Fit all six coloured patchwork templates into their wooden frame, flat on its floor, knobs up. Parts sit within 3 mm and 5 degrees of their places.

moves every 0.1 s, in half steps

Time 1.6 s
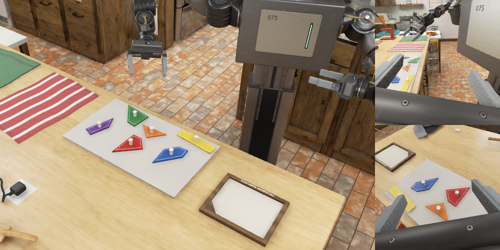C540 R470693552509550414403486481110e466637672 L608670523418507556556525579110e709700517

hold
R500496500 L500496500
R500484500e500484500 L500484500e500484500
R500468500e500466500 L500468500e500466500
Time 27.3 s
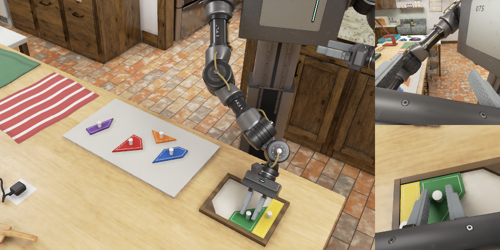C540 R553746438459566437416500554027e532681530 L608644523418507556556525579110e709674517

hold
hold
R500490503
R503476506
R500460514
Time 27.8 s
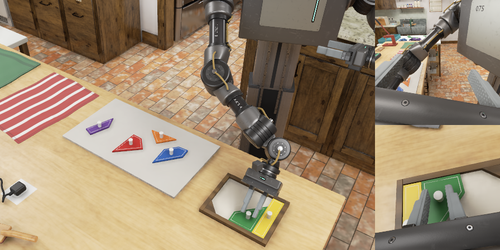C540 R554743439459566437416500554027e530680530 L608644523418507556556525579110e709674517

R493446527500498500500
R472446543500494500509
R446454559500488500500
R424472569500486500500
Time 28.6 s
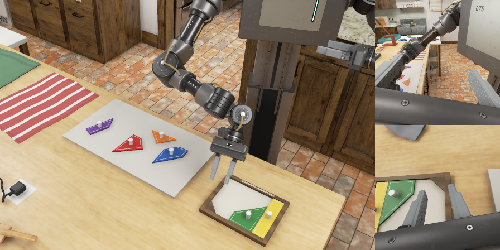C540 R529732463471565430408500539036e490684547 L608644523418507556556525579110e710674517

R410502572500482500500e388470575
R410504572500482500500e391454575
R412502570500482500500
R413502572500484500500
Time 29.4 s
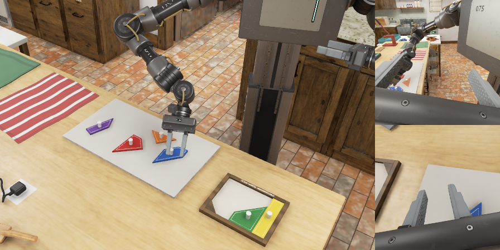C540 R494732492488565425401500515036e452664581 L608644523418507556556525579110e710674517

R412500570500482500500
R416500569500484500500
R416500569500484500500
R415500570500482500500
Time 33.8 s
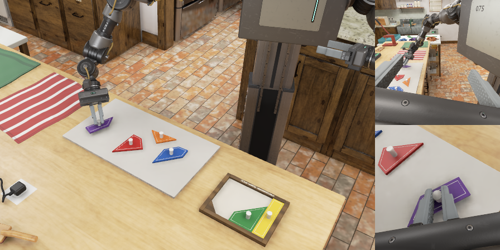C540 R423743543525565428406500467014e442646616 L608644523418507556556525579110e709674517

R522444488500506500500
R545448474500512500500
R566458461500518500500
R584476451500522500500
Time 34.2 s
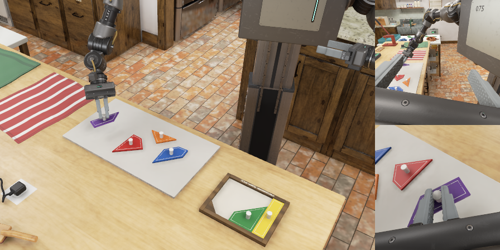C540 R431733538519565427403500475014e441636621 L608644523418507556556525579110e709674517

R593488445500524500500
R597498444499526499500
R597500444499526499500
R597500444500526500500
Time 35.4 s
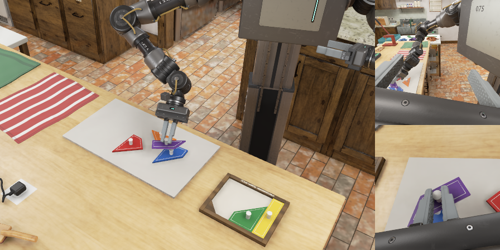C540 R491732504478565427404501529014e449663589 L608644523418507556556525579110e709674517

R595500445501528501500
R597500444501526501500
R595500445500526500500
R595500445500526500500
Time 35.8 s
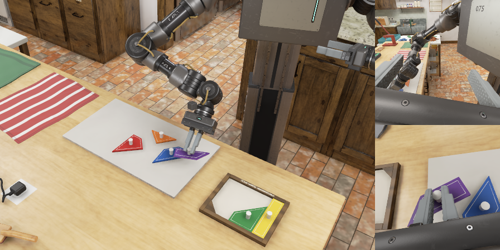C540 R510732492465565433412500547014e466680571 L608644523418507556556525579110e709674517

R597498444500526500500
R598498445500528500500
R598498445499528501500
R598502445499526501500
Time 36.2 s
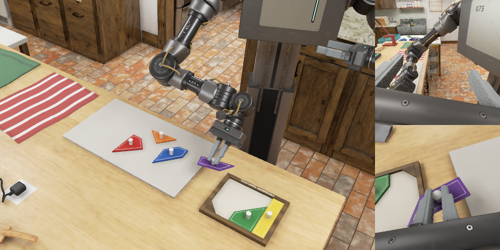C540 R530732481452565441422500563014e490689552 L608644523418507556556525579110e709674517

R596508448500524500500
R580516455500520500500
R565528465500518500500
R542538477499512499500
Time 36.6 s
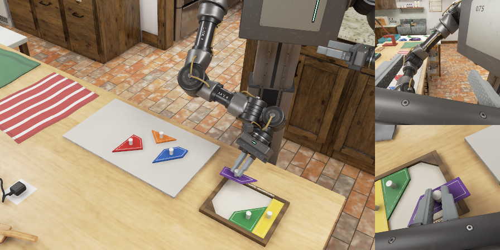C540 R547735471443565450433499575014e514691542 L609644523418507556556525579110e709674517

R521538487
R507532496
R500524500
hold
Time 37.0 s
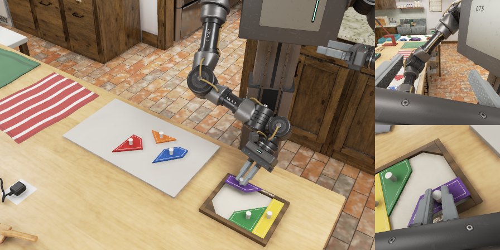C540 R550742469442565450435500576014e520692541 L608644523418507556556525579110e709674517

hold
hold
hold
R500500500500502500500
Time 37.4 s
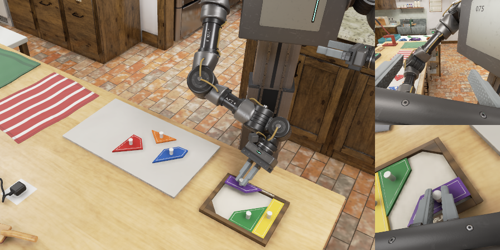C540 R550742469442565450435500576014e519693541 L608644523418507556556525579110e709674517

hold
hold
hold
R500502500
R500504500
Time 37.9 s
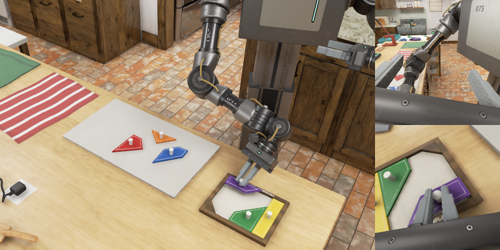C540 R550742469442565451436500577014e520693541 L608644523418507556556525579110e709674517

R500506500
R500506500
R500508500
R501508501
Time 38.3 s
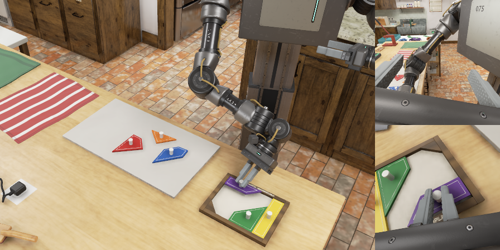C540 R550744469442565451436500576014e520693541 L608644523418507556556525579110e709674517

R500508503
R499506504
R497506503
R499504504
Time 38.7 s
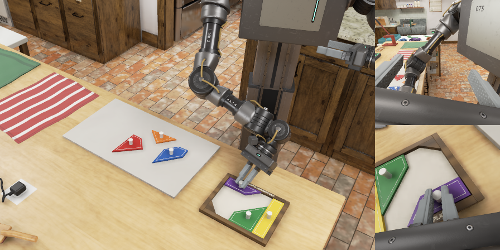C540 R550745470442565451436500576014e521693542 L608644523418507556556525579110e709674517

hold
hold
R500500500
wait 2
R500500500500500500513
hold
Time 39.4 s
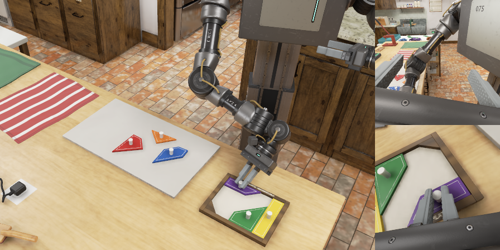C540 R550746470442565451436500577014e521694542 L608644523418507556556525579110e709674517

hold
hold
hold
hold
R500492503
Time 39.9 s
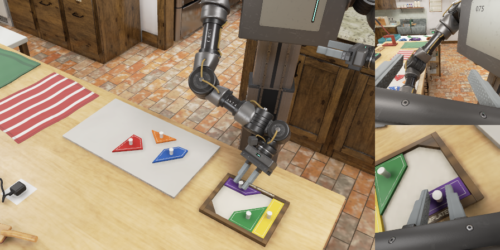C540 R550746470442565451436500577027e521694542 L608644523418507556556525579110e709674517

R504478504
R503460511500496500500
R499446518500490500500
R483446526501480501509
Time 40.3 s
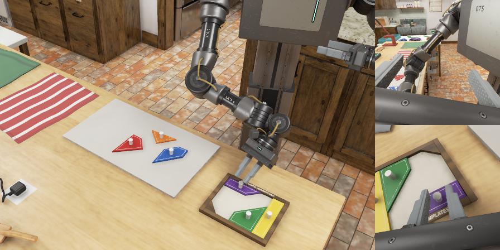C540 R551739472444565449433500574027e516692542 L609644523418507556556525579110e709674517

R468456533501470501500
R455474534500464500500e399486532
R450488535500462500500e394482539
R448494530500462500500
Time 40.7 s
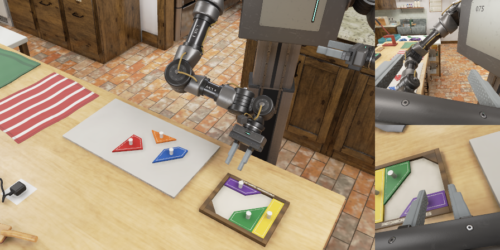C540 R543732479457565437417500556036e497689548 L608644523418507556556525579110e709674517

R451498530500464500500
R451502530500464500500
R449502532500462500500
R448500530500462500500
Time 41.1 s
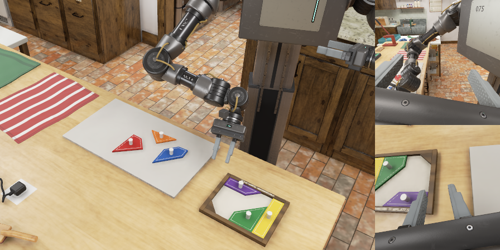C540 R533732485475565428406500533036e477683558 L608644523418507556556525579110e709674517

R448500533501462499500e415454565
R449500532501462499500e422452569
R451502533500460500500
R449500532500460500500
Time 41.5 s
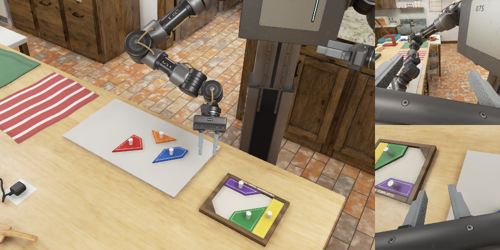C540 R522732492495565424400500506036e461673571 L608644523418507556556525579110e710674517

R449502532500462500500
R449502532500462500500
R449500532500462500500
R447500532500462500500
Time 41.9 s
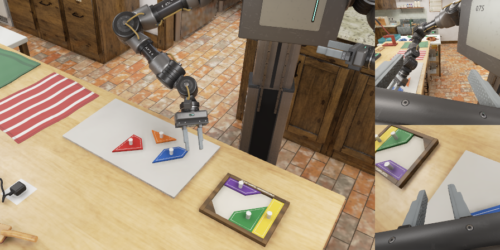C540 R512732498515565426402499479036e450662585 L608644523418507556556525579110e710674517

R449500532501462499500
R448500533501462499500
R449500532500462500500
R451500533500462500500
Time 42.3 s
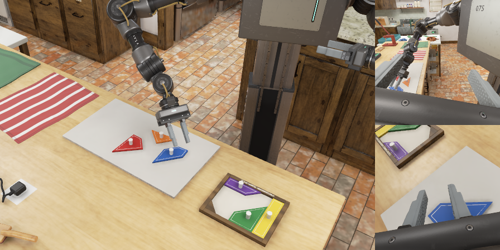C540 R501732505534565433411500454036e445653594 L608644523418507556556525579110e710674517

R449500532500460500500
R452500532501464499500
R458500529501468499500
R468500522500474500500
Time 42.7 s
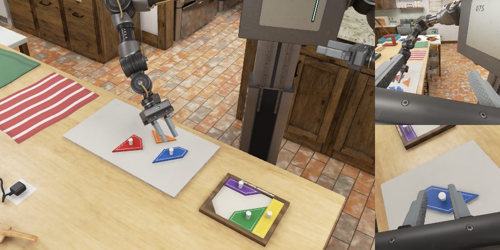C540 R492732511551565444426500433036e443648599 L608644523418507556556525579110e710674517

R478500514500482500500
R489500509500490500500
R494500503
hold
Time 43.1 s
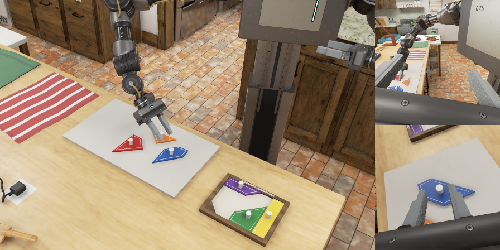C540 R488732513555565448432500427036e443647599 L608644523418507556556525579110e710674517

hold
hold
R507510496
R513522490
R517536483
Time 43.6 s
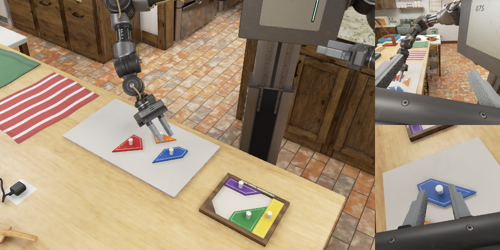C540 R489734512555565448432500427036e443648598 L608644523418507556556525579110e710674517

R521544479
R521546481
R517538483
R513528490
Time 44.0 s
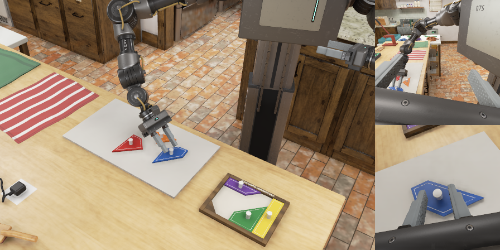C540 R493743508555565448432500427036e446655592 L608644523418507556556525579110e710674517

R510516493
hold
R501502499
hold
R500500500500500500464
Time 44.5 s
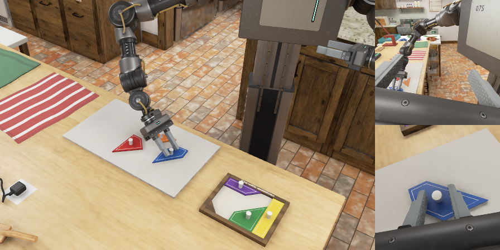C540 R494745507555565448432500427036e447657590 L608644523418507556556525579110e710674517

hold
hold
hold
hold
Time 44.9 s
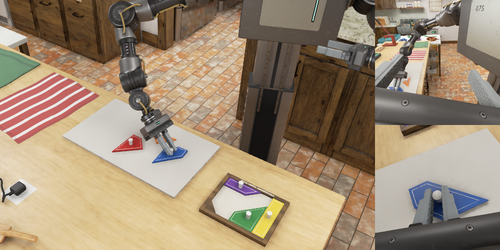C540 R494745507555565448432500427014e447657590 L608644523418507556556525579110e710674517

hold
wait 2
R500486500
R501472499
R508456494
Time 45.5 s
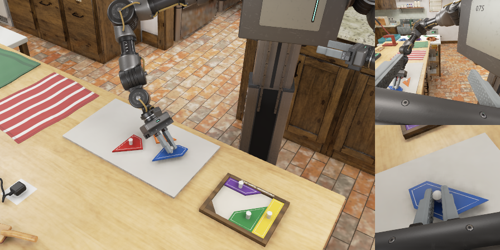C540 R494742507555565448432500427014e446655591 L608644523418507556556525579110e710674517

R518448487
R536448471
R556458457500502500500e505492463
R574476444
